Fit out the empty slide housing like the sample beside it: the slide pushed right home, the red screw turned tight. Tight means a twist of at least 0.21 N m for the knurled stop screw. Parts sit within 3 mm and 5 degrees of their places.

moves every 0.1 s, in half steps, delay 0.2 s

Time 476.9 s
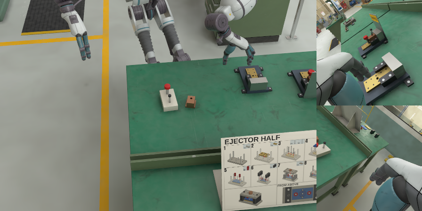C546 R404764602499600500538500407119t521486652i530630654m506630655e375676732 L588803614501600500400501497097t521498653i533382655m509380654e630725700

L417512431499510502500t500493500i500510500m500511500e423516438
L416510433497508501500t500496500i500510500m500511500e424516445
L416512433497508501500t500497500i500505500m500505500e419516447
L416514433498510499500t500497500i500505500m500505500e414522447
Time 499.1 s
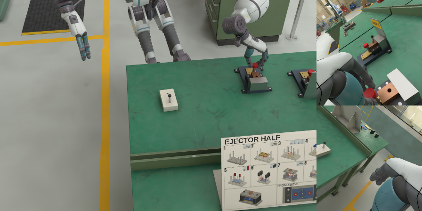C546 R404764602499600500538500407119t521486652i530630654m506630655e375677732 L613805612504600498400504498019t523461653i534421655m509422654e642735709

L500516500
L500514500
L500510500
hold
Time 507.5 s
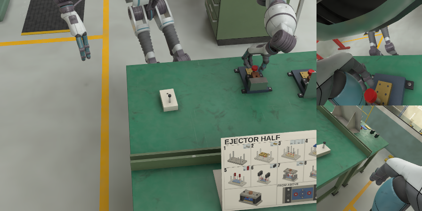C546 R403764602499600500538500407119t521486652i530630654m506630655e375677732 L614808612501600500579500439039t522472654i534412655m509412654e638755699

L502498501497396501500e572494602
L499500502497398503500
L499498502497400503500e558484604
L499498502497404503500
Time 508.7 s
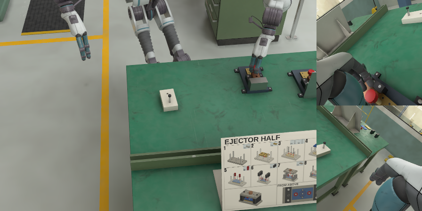C546 R404764602499600500538500407119t521486652i530630654m506630655e375677732 L614808612499600501530499595039t522472654i534413654m509412654e661740741

L500502500499430497500e502528486
L501500498499428497500
L500502500501420498500
L498498499501412498500e466470440
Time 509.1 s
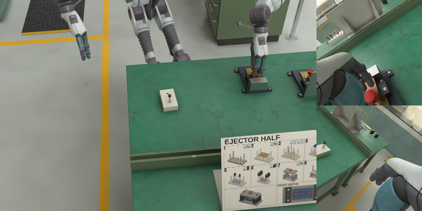C546 R404764602499600500538500407119t521486652i530630654m506630655e375677732 L614808612499600500481500598039t522472654i534413654m509412654e661739741

L498498499501406498500
L498500499501400498500e447472414
L501502498502398496500
L499500497502398496500t499498499e433482403
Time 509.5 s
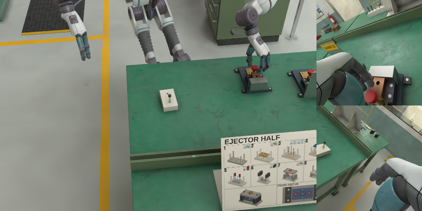C546 R403764602499600500538500407119t521486652i530630654m506630655e375677732 L614808612498600500425499567039t522472654i534413654m509412654e656736730

L498502499503416497500t499494499i500504500m500504500
L498502499503442497500t500491499i500507500m500507500
L499504502503468497500t500489500i500510500m500510500
L500502500t500501500i500507500
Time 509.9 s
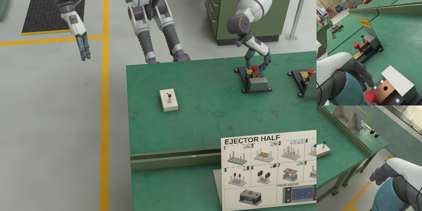C546 R403764602499600500538500407119t521486652i530630654m506630655e375677732 L614808611499600499400499507033t521468653i534415654m509414654e644733713

L502502501501510498500t501494498i499501499m500501499
L502502501501528498500t502482495i499504498m499504497e511492518
L500502500500554500500t503473491i498508497m499507496
L502500501500582500500t503472490i499509497m499509496e548500568
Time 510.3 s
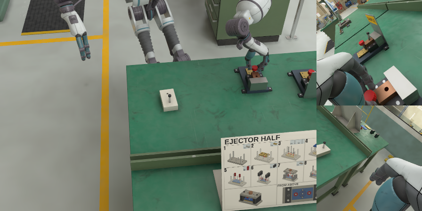C546 R403764602499600500538500407119t521486652i530630654m506630655e375677732 L614809612500600500400500503024t522466653i533422654m509421654e642734710

L506500501500598500500i499509497m500510496
L506500501499604502500t502472490i498512496m500513495e559518591
L506500501499602502500t501471490
L504500500497598501500t500471490e546528581
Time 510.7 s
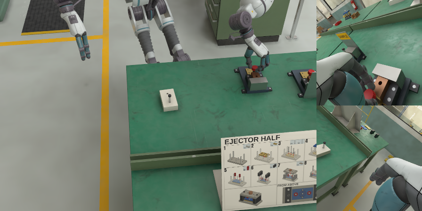C546 R403764602499600499538500407119t521486652i530630654m506630655e375677732 L613809612501600501419500559019t524462652i533424653m508422653e650734722

L505500498497590501500e533516566
L505500498497580501500e522510548
L506500496497574501500
L506500496498570504500
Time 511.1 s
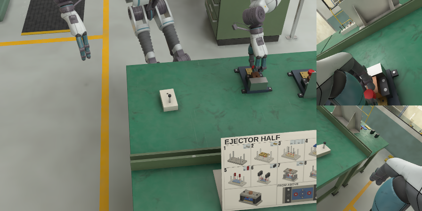C546 R404764602499600499538500407119t521486652i530630654m506630655e375677732 L613809612501600501475499597019t524462652i533424653m508422653e659738737

L506500496498566504500
L506500496499564502500e503520497
L504500495498566499500t498471489
L504500495498568499500e497532477
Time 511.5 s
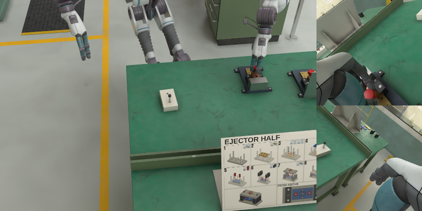C546 R404764602499600499538500407119t521486652i530630654m506630655e375677732 L613809612500600501524499597019t524462652i533424653m508422653e662743742

L505500494499568502500
L505500494499572502500
L505500494500580500500e480536442
L503500493500588500500e468526421
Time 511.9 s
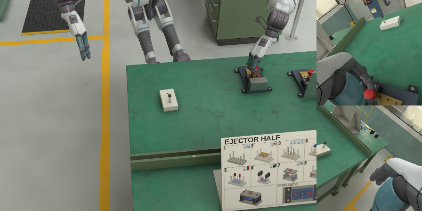C546 R404764602499600499538500407119t521486652i530630654m506630655e375677732 L614809613500600500567500574019t524462652i533423653m508422653e662749738

L503498493500596500500t497472490e457524407
L501500494500602500500e446518402
L501500494501604498500
L499500493501604498500e427500396
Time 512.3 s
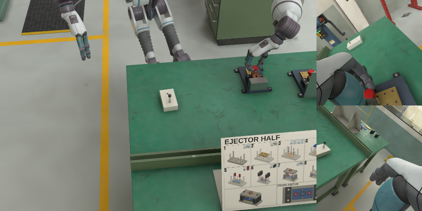C546 R404764602499600499538500407119t521486652i530630654m506630655e375677732 L614809613500600499598500517019t524461652i533423654m508421653e657756725

L498500495503604499500
L498498495502598496500t497481493i499509497m500510496e429492416
L497498497502574496500t500494498i500503499m500503499
L496498498502548496500t501500500i500499500m500501500e464480464
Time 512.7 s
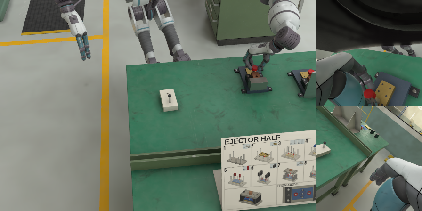C546 R404764602499600500538500407119t521486652i530630654m506630655e375677732 L614809612499600499584501446019t523461652i533423654m508421653e644758705

L496498498501524498500t501500500m500499500
Lt499500500i499499500
Lt499500500i500499500m500499500
Lt499502500i500497500m500497500
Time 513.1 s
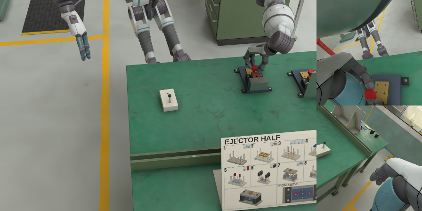C546 R403764602499600500538500407119t521486652i530630654m506630655e375677732 L614809612500600500564500423023t524463653i533421654m508420654e636755697

Lt498508500i500492500m500492500
Lt497509500i500492501
Lt498506500i500495501m501497501
L502500501500496500500t499501500i500499500
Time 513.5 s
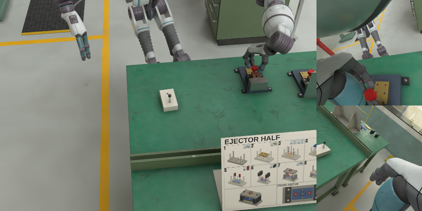C546 R404764602499600500538500407119t521486652i530630654m506630655e375677732 L614809612500600500564500423033t523468653i533415654m508414654e636755696

L502498501500484500500i500501500
L500498500500464500500e520500518
L500498500500434500500
L502498501500410500500e559502567
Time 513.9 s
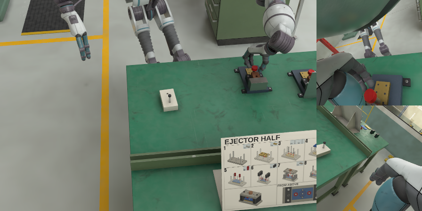C546 R404764602499600500538500407119t521486652i530630654m506630655e375677732 L614808612500600500570500429038t522471653i533413654m509413655e636755697

L504500502499400502500e569496589
L502498501498396504500
L502500501498396504500e567492604
L500500500497398503500
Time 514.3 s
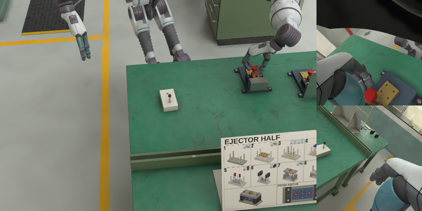C546 R404764602499600500538500407119t521486652i530630654m506630655e375677732 L614809612502600501599498485038t521471653i533413655m509413655e647755709

L500498500497404503500e549476600
L499498502497408503500
L499498502497418503500
L499498502497426501500e514456555
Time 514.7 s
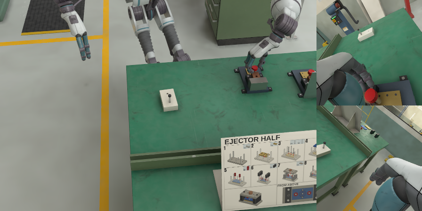C546 R404764602499600500538500407119t521486652i530630654m506630655e375677732 L614809612501600502584498555038t521471653i533413655m509413655e658751729

L500498500497430501500
L500498500496434500500
L500500500498436499500e493446519
L500500500498436499500e491460505
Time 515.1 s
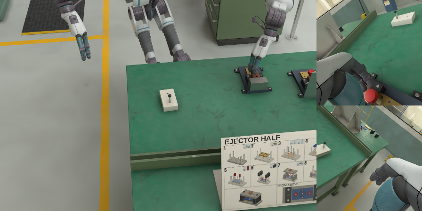C546 R404764602499600500538500407119t521486652i530630654m506630655e375677732 L614808612500600501543499590038t521471653i533413655m509413655e661742740

L498498499498434499500e499500497
L500500500498430499500e505534489
L503502499501426498500e501542474
L501500498501420498500
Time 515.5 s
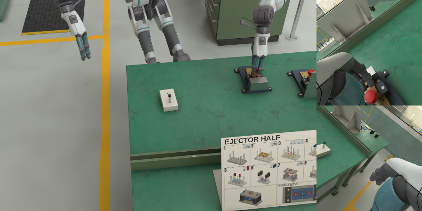C546 R403764602499600500538500407119t521486652i530630654m506630655e375677732 L614808612499600500503500600038t521471653i533413655m509413655e661736742

L498500499499412497500
L498498499499406497500e457470425
L498500499501400498500
L501498498502398496500e442478407
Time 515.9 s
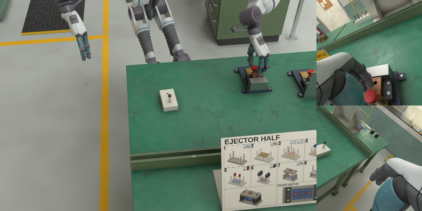C546 R404764602499600500538500407119t521486652i530630654m506630655e375677732 L614809612499600500440499580038t521471653i533413655m509413655e659741734

L501500498503396497500t500501500m500501500
L501502498503412497500t500497500i500504500m500504500e445496419
L498504499503440497500t500494500i500507500m500508500
L500502500502466496500t500490500i500510500m500510500
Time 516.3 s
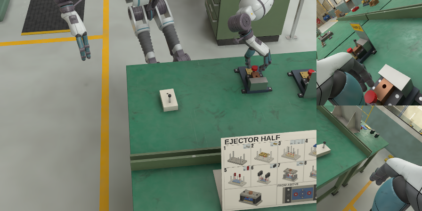C546 R404764602499600500538500407119t521486652i530630654m506630655e375677732 L614808612498600499402498519038t521471653i533413655m509414655e648737717

Lt500490500i500505500m500506500
L500500500501506498500t500502500i500505500m500505500
L502502501503524499500t500495498i500503499m499505498
L502502501500552500500t501482494i499508497m499510495e529494542
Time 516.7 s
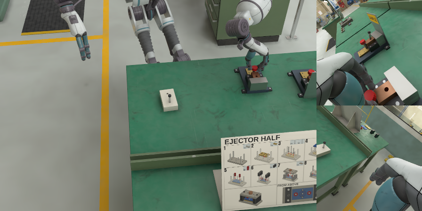C546 R403764602499600500538500407119t521486652i530630654m506630655e375677732 L614809612500600499400500498023t521465654i533422655m509421655e643737709

L500502500500580500500t503469490i498512495m499514493
L501500503500598500500t503468489i498512496m499514494e555502585
L502498501499604502500t502469489i498512496m499515494
L502500501497602501500e555524591
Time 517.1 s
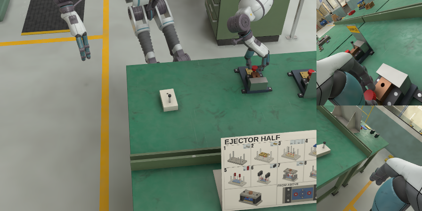C546 R403764602499600500538500407119t521486652i530630654m506630655e375677732 L614809611500600501409500541019t523464653i533425653m509424654e648737717

L504500500497600501500t500470489i498513495e547522585
L504500500499594502500e534510571
L504498500498584504500
L505498498498576504500
